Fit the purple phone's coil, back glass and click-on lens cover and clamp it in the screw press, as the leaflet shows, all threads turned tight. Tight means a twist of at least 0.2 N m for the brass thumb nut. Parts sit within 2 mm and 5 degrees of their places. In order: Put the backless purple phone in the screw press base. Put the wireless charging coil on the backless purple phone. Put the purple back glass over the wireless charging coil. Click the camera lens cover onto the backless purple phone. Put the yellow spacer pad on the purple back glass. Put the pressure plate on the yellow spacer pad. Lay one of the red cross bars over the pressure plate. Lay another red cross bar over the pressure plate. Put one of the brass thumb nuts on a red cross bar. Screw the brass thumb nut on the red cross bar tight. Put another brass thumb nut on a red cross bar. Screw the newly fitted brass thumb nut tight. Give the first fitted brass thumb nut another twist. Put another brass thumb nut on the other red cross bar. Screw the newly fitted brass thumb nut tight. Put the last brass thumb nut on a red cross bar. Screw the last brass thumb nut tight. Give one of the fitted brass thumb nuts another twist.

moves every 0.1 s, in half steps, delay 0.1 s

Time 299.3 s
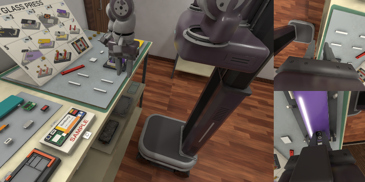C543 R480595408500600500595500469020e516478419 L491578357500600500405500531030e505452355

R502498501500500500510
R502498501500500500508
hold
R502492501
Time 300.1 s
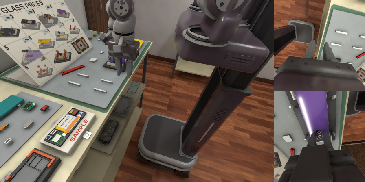C543 R480592408500600500595500469028e517476419 L491578357500600500405500531030e505452355

R519452542
R531470574
R541488600
R547500619500498500500
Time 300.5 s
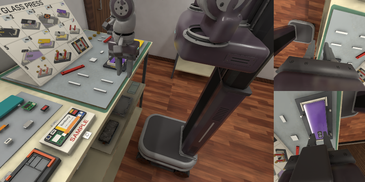C543 R485582419500600500595500469028e522465429 L491578357500600500405500531030e505452355

R553508630502498499540
R555510632502498499540
R556510634502498499540
R551512626502500499518
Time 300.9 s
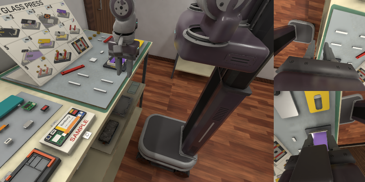C543 R494583443500600499596500471064e524462442 L491578357500600500405500531030e505452355

R550514621504500499500
R541516598
R531516572
R519514540
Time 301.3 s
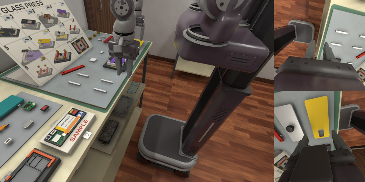C543 R504587469500600499596500471082e528464461 L491578357500600500405500531030e505452355

R510512518
hold
hold
R502500499
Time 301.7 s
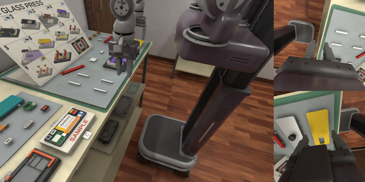C543 R506589472500600500596500471082e528465463 L491578357500600500405500531030e505452355

hold
hold
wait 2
R502506499
R503514497
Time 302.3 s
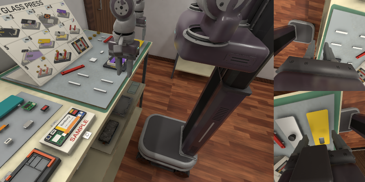C543 R506589473500600500596500471082e528466463 L491578357500600500405500531030e505452355

R505524496500502500500
R505532496
R503534497500502500500
R502528499
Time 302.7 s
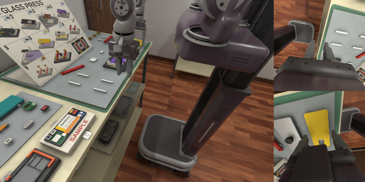C543 R507595472500600500595500470082e525471464 L491578357500600500405500531030e505452355

R502516499
R502508499
hold
hold
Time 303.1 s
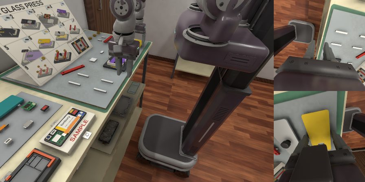C543 R507599472500600500595500469082e524474464 L491578357500600500405500531030e505452355

R502498499501500502460
R502498499501500502460
R502498499500500500490
R500498500500500500490
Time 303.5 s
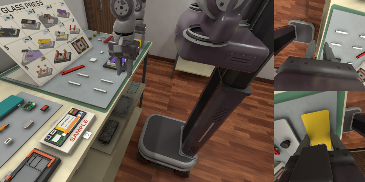C543 R507599472500600500595500469071e524473464 L491578357500600500405500531030e505452355

R500498500500500500490
hold
hold
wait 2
R502490499
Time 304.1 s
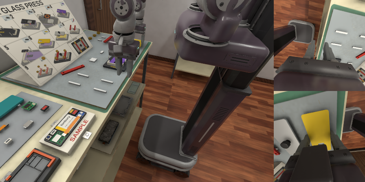C543 R506599472500600500595500469071e524473464 L491578357500600500405500531030e505452355

R502478499
R501464498
R500452494
R493446477
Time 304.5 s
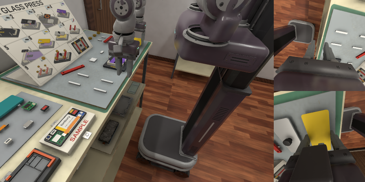C543 R506593472500600500595500469071e527467463 L491578357500600500405500531030e505452355

R484450455
R471464425
R459476402
R453484387498500501500
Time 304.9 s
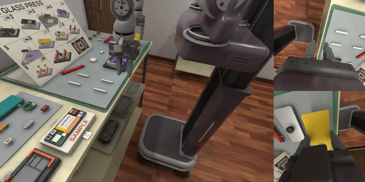C543 R502584460500600501595500469071e527462451 L491578357500600500405500531030e505452355

R450488379
R450492377
R452494379496500501500
R459500395
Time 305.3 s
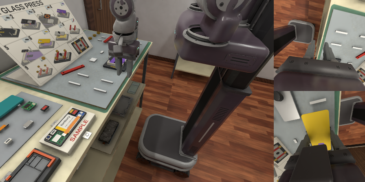C543 R492582438500600502595500469071e524462438 L491578357500600500405500531030e505452355

R468506418
R479514446
R489518470
R496518489
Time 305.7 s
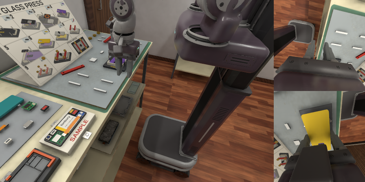C543 R485583421500600501595500469071e521466428 L491578357500600500405500531030e505452355

R499512498
hold
R502500501
hold
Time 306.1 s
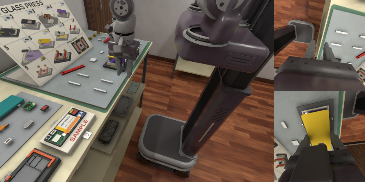C543 R484586419500600500595500469071e520469427 L491578357500600500405500531030e505452355

hold
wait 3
R502506501
R502514501
R501524502
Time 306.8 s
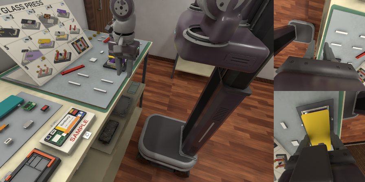C543 R484588419500600500595500469071e519470426 L491578357500600500405500531030e505452355

R501532502
R502532501
R502524501
R502514501
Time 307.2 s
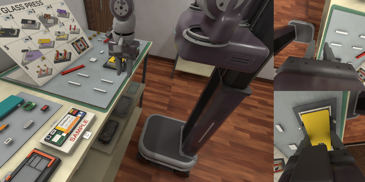C543 R484595419500600500595500469071e517475426 L491578357500600500405500531030e505452355

hold
R502502501
R502502501500500500510
R502502501500500500509
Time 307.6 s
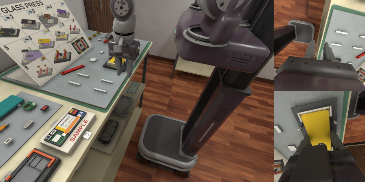C543 R484595419500600500595500469073e516476426 L491578357500600500405500531030e505452355

hold
hold
hold
hold
R502488499 L490498507
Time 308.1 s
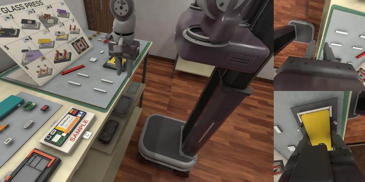C543 R484596420500600500595500469080e516476426 L491578357500600500405500531030e505452355

R502478501 L473498515
R502464501 L450498528
R502452506 L426500539
R498446521 L405498550
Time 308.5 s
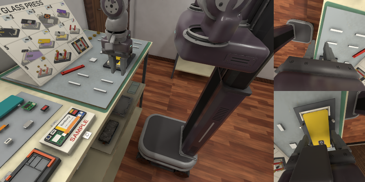C543 R484589420500600500595500469080e519471427 L480578362500600500405500531030e502454359

R496452543 L392498556
R493468573 L387498560
R493482599 L387498562
R490494618 L387498562
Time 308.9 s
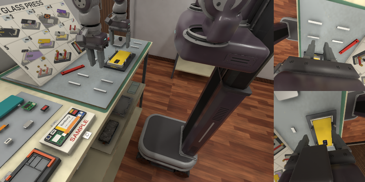C543 R483582431500600500595500469080e521466433 L460578373501600500405501531030e496459363

R487500629502498499460 L387498560
R488504631 L399498554
R488504631 L414498545
R491504626 L439498531
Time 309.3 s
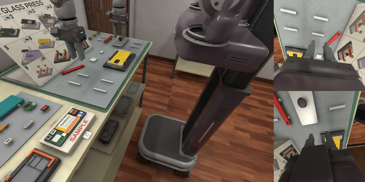C543 R479582461500600499595499470040e520468453 L435578386501600500405501530030e485474370

R492508616 L462498520
R493510592 L484498509
R497512564502498501500
R498512534
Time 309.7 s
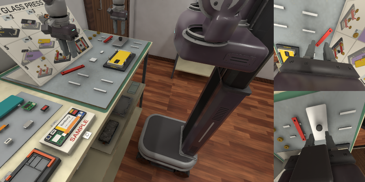C543 R477584479500600499595499470040e519472463 L429578389500600500405500530030e483479372

R500510513 L501498498
hold
R502500499
hold
hold
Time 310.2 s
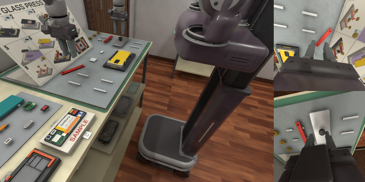C543 R477586483500600500596500471040e519474465 L429578389500600500405500530030e483479372

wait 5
R501498498
hold
hold
hold
R505502496
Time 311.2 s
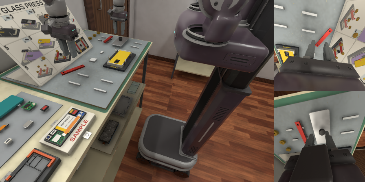C543 R477586482500600500596500471040e519474465 L429578389500600500405500530030e483479372

R508508493500502500500
R510516491
R510524491500502500500
R508530493500502500500
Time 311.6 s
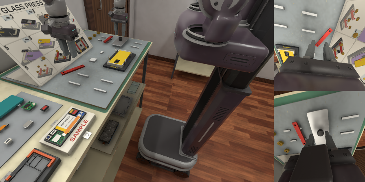C543 R479590481500600500595500470040e518476465 L429578389500600500405500530030e483479372

R505530496
R503526497
R501520498
R502512499
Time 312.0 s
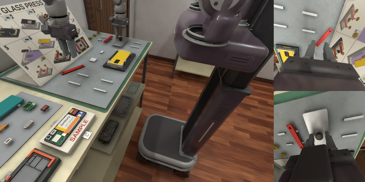C543 R479596480500600500595500469040e517481465 L429578389500600500405500530030e483479372

R502506499
hold
hold
R502496499500500500460
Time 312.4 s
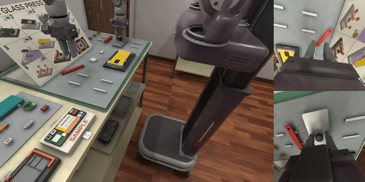C543 R479597480500600500595500469040e516481466 L429578389500600500405500530030e483479372

hold
R502498499
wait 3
R502490499
R502478499
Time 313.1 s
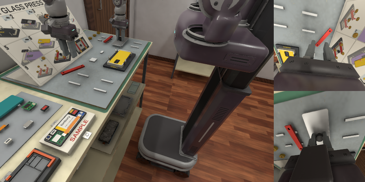C543 R479596480500600500595500469025e517481465 L429578389500600500405500530030e483479372

R501460498
R503446491
R505442469
R506448446
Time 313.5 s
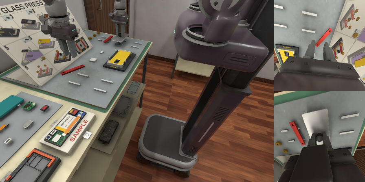C543 R479588479500600500595500469025e518476464 L429578389500600500405500530030e483479372

R508462416
R510476388
R512484369
R512488362
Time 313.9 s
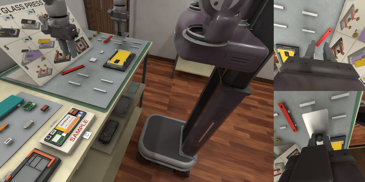C543 R481581456500600501595500469025e521466449 L429578389500600500405500530030e483479372

R513490360
R513492366
R512500383
R510506403
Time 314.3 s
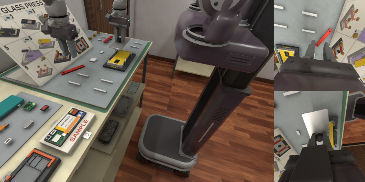C543 R483580429500600501595500469025e522464433 L429578388500600500405500530030e483479372

R507514435
R505518463
R504516484
R503510497
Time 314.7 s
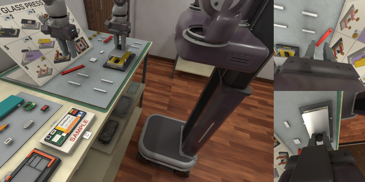C543 R484583419500600501595500469025e521467427 L429578388500600500405500530030e483479372

R502504501
hold
R502498499
hold
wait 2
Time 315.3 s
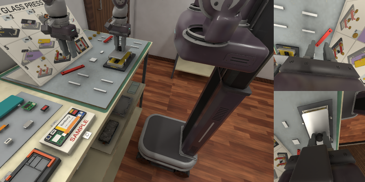C543 R484584419500600500595500469025e521467426 L429578388500600500405500530030e483479372

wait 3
R503496503
hold
R502498501
hold
hold
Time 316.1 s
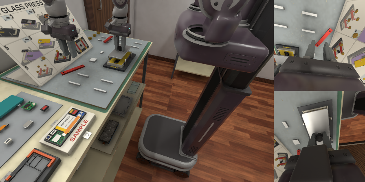C543 R484584419500600500595500469025e521467427 L429578388500600500405500530030e483479372

R502504499
R502512499
R502522499
R502528499499502502500
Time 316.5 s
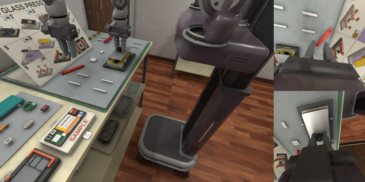C543 R484587419500600500595500469025e519470426 L429578388500600500405500530030e483479372

R502526499
R502520501500500500500
R504512501
hold
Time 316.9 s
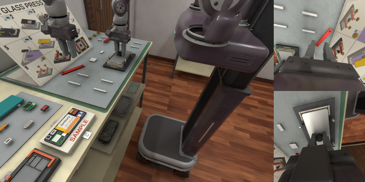C543 R484592419500600500595500469025e518473426 L429578388500600500405500530030e483479372

R502500499
R502500501500500500510
R502500501500500500509
hold
hold
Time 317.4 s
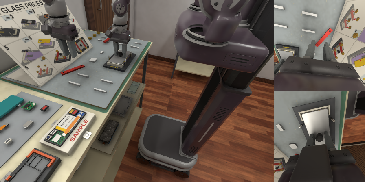C543 R484592419500600500595500469034e517474426 L429578388500600500405500530030e483479372

hold
hold
R502490499 L502502501500504500500
R502482501 L501506504500508500500
R501468504 L498510507500516500500
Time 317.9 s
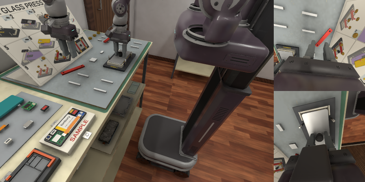C543 R484591419500600500595500469034e518472426 L429579389500600500405500532030e483479372

R499456509 L496516507500522500500
R490458528 L495520510501526502500
R480464550 L495524510501530502500
R467480575 L493524512500534500500
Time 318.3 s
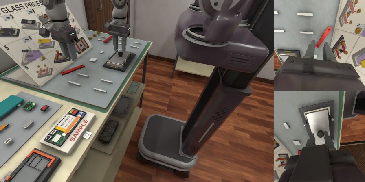C543 R483584422500600500595500469034e520468428 L428582390500600500411500545030e482483373

R458494596 L493524512500534500500
R454502608501498502500 L493522511501530502500
R453506613 L496520507501524502500
R453506613 L498512507500516500500
